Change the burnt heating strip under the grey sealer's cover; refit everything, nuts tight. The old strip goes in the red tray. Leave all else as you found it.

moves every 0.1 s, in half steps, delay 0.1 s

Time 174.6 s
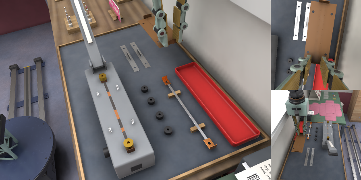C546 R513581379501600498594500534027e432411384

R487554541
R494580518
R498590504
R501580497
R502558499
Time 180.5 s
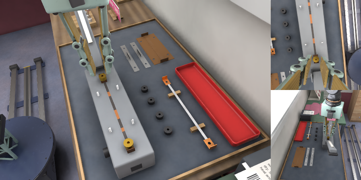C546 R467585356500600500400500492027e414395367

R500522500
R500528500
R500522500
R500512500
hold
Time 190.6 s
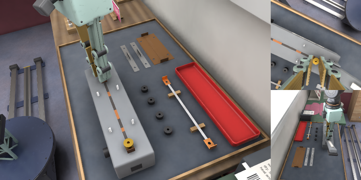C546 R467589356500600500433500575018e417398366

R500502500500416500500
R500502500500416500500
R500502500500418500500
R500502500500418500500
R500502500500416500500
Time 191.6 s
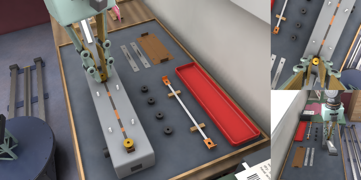C546 R466589356500600500421500438018e417398366

R502502499500418500500
R502502499500418500500
R502502499500418500500
R502502499500418500500
R503502501500416500500
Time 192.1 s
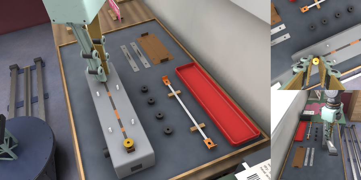C546 R466589355500600500485500401018e417398366

R501502502500416500500
R501502502500418500500
R500502500500418500500
R500502500500416500500
R501502502500416500500
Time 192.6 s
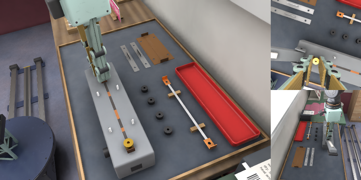C546 R466589355500600500550500414018e417398366

R501502502500418500500
R501502502500418500500
R501502502500416500500
R501502502500416500500
R501502502500418500500
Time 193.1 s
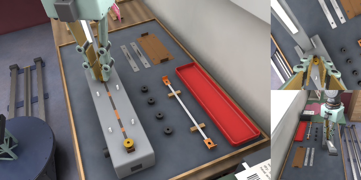C546 R467589355500600500598500479018e417398366

R501502502500418500500
R501502502500416500500
R501502502500416500500
R501502502500418500500
R500502500500418500500
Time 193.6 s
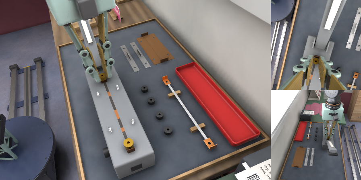C546 R467589355500600500585500552018e417398366

R500502500500418500510
R500502500500438500500
R498502501500470500500
R498500501500492500500
hold
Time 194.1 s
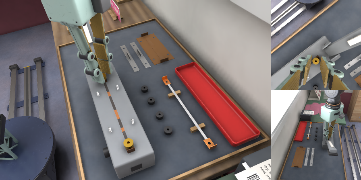C546 R467589355500600500543500590028e417398366

R500500500500522500500
R500500500500554500500
R500498500500576500500
R500498500500582500500
R500498500500582500500
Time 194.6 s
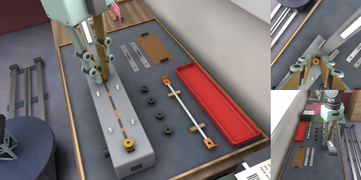C546 R467589356500600500570500572028e417398366

R500500500500580500500
R500500500500580500500
R500500500500582500500
R500500500500582500500
R500500500500580500500
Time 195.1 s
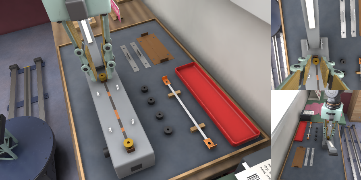C546 R467589356500600500600500504028e417398367

R500500500500582500500
R500500500500582500500
R500500500500580500500
R500500500500582500500
R502502499500582500500
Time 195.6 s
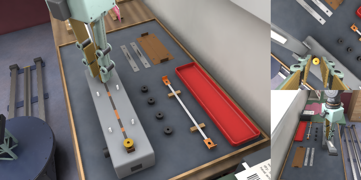C546 R466589356500600500576500435028e417398366

R502502499500580500500
R500500500500580500500
R500498500499582498500
R500500500499582498500
R500500500500582500500
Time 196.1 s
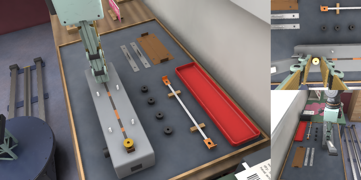C546 R467589355500600500510500401028e417398366

R498500501500582500500
R500500500500580500500
R500500500502580499500
R500500500502582499500
R500500500500582500500
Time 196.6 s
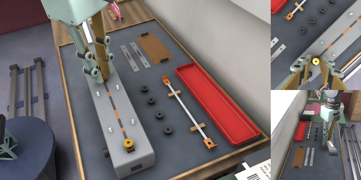C546 R467589355500600500440500420028e417398366

R501500502500582500500
R500500500500582500500
R500500500500582500500
R500500500500580500500
R500500500500580500500
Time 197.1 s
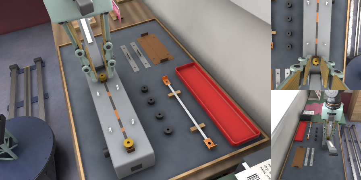C546 R467589355500600500401500484028e417398366

R500500500500582500500
R500500500500582500500
R500500500500582500500
R500500500500580500500
R500502500500580500500
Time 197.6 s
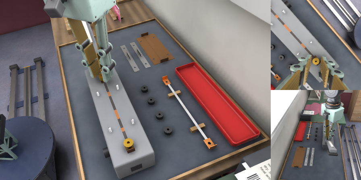C546 R467589356500600500417500556028e417398366

R500502500500582500500
R500502500500572500500
R500502500500540500500
R500500500500512500500
hold
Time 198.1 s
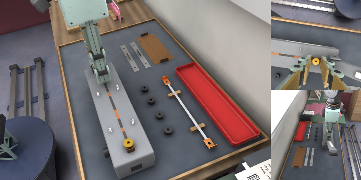C546 R467590355500600500466500594028e417398366

hold
R500500500500500500472
hold
hold
hold
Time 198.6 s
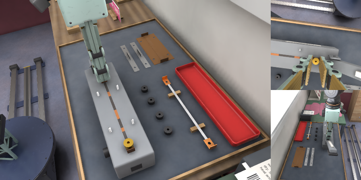C546 R467589355500600500467500594019e417398366

hold
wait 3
R500500500500466500500
R500500500500432500500
R500500500500418500500
R500500500500420500500
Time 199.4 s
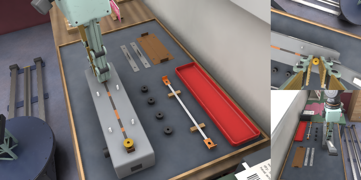C546 R467589356500600500445500583018e417398366

R500500500500420500500
R500500500500418500500
R500500500500418500500
R500500500500418500500
R500500500500418500500
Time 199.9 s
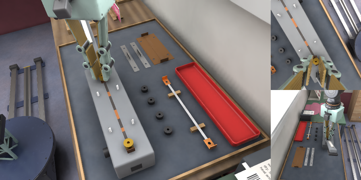C546 R467589356500600500403500523018e417398366

R500500500500418500500
R500500500500418500500
R500500500500418500500
R500500500500420500500
R500500500500420500500
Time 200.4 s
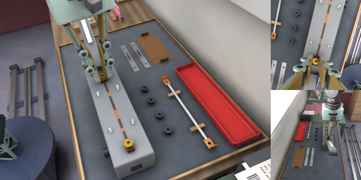C546 R467589356500600500414500450018e417398366

R500500500500418500500
R500500500500418500500
R502500499500418500500
R502500499500418500500
R500500500500420500500
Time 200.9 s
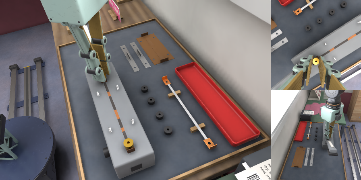C546 R466589355500600500471500404018e417398366

R500500500500420500500
R500500500500418500500
R500500500500418500500
R500500500500418500500
R500500500500418500500
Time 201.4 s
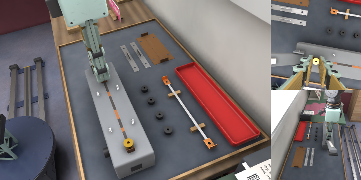C546 R467589355500600500538500407018e417398366

R500500500500418500500
R500500500500420500500
R500500500500420500500
R500500500500418500500
R500500500500418500500
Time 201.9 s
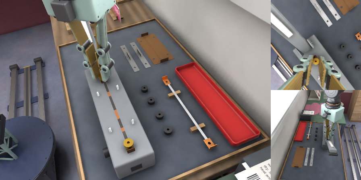C546 R467589355500600500594500465018e417398366

R500500500500418500500
R500500500500418500500
R500500500500420500500
R500500500500420500500
R500500500500418500500
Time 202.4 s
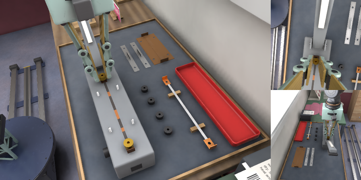C546 R467589355500600500592500539018e417398366

R500500500500418500500
R500500500500418500510
R500500500500440500509
R500500500500472500500
hold
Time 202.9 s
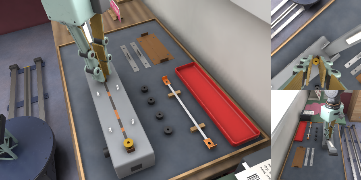C546 R467589355500600500545500589021e417398366

hold
R500500500500522500500
R500498500500554500500
R500498500500576500500
R500498500500582500500
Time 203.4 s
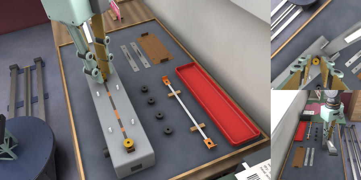C546 R467589355500600500558500582027e417398366

R500500500500582500500
R500500500500582500500
R500500500500582500500
R500500500500580500500
R500500500500580500500
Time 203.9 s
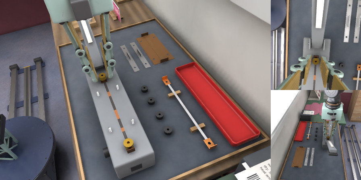C546 R467589355500600500598500519027e417398366

R500500500500582500500
R500500500500582500500
R500500500500582500500
R500500500500582500500
R500500500500582500500
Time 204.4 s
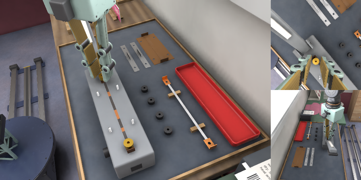C546 R467589355500600500589500454027e417398366

R500500500500580500500
R500500500500580500500
R500500500500582500500
R500500500500582500500
R500500500500580500500
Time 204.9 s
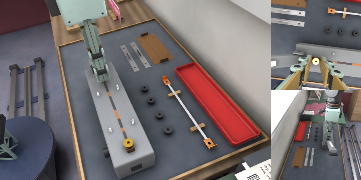C546 R467589355500600500525500403027e417398366

R500500500500580500500
R500500500500582500500
R500500500500582500500
R500500500500582500500
R500500500500580500500
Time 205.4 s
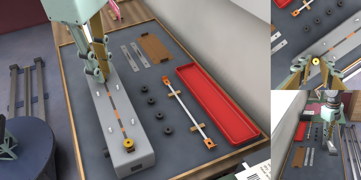C546 R467589355500600500452500412027e417398366

R500500500500580500500
R500500500500582500500
R500500500500582500500
R500500500500582500500
R500500500500582500500
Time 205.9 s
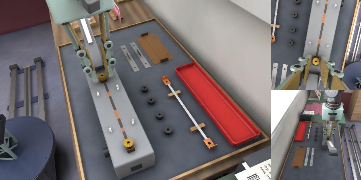C546 R467589355500600500405500469027e417398366

R500500500500580500500
R500500500500580500500
R500500500500582500500
R500500500500582500500
R500500500500580500500
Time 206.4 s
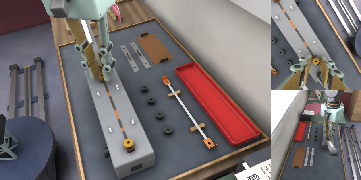C546 R467589355500600500410500543027e417398366

R500502500500580500500
R500502500500582500500
R500502500500572500500
R500502500500542500500
hold
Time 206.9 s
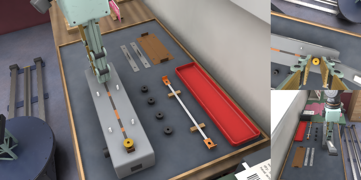C546 R467589355500600500461500592027e417398366

hold
R500498500499498498473
hold
hold
hold
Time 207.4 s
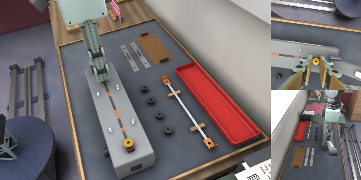C546 R467589356500600500466501594019e417398366

hold
R500500500
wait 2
R500500500500466500500
R500500500500432500500
R500500500501416502500
R500500500500416500500
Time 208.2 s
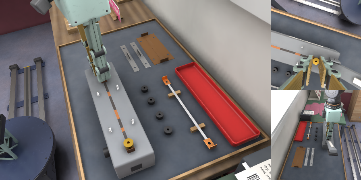C546 R467589356500600500444500583018e417398366

R500500500500416500500
R500500500500418500500
R500500500500418500500
R500500500500416500500
R500500500500416500500
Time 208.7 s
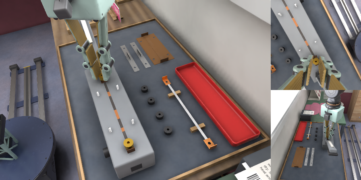C546 R467589356500600500402500521018e417398366

R500500500500416500500
R500500500500416500500
R500500500500416500500
R500500500500416500500
R500500500500418500500
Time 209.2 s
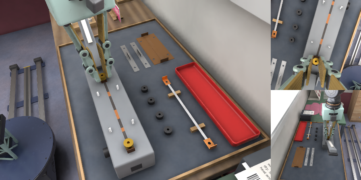C546 R467589356500600500416500446018e417398366

R500500500500418500500
R500500500500416500500
R500500500500416500500
R500500500500416500500
R500500500500416500500
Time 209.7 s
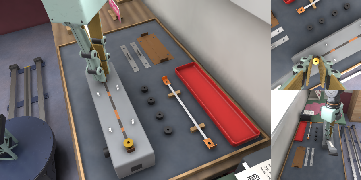C546 R466589355500600500477500403018e417398366

R500500500500416500500
R500500500500418500500
R501500502500416500500
R501500502500416500500
R501500502500416500500
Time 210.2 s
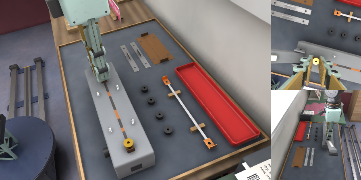C546 R466589355500600500552500415018e417398366

R500500500500416500500
R500500500500418500500
R500500500502418499500
R500500500500416500500
R500500500500416500500
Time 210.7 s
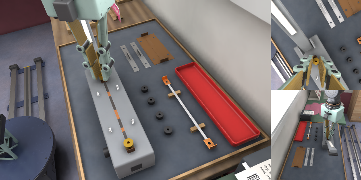C546 R467589355500600500597500475018e417398366

R500500500500416500500
R500500500500416500500
R500500500500416500500
R500500500500416500500
R500500500500428500500
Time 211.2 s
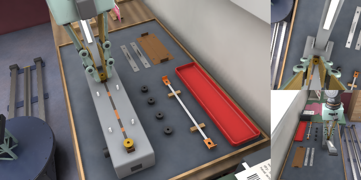C546 R467589355500600500586500550018e417398366

R500498500500458500500
hold
R500498500
R500498500
hold
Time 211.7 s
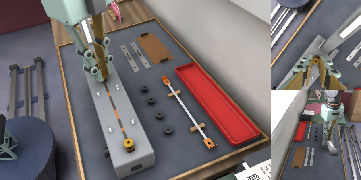C546 R467589355500600500565500576018e417398366

hold
hold
R500488500
R500478500500504500500
R501474502500520500500
R508478505500538500500
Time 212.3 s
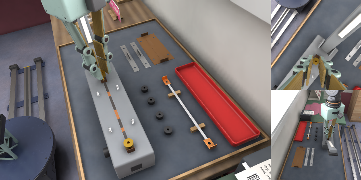C546 R467586355500600500566500575018e415396367

R521486511501556502500
R533494520501568502500
R542502523500574500500
R542500523500576500500
R542500523499578498500
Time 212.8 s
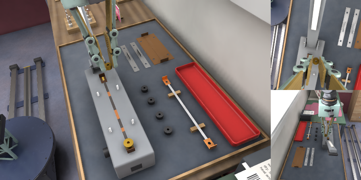C546 R473583359499600500595501533018e416396370

R543502525501578497500
R541502525501578497500
R541502522501578497500
R536508520501580497500
R529516517500580500500
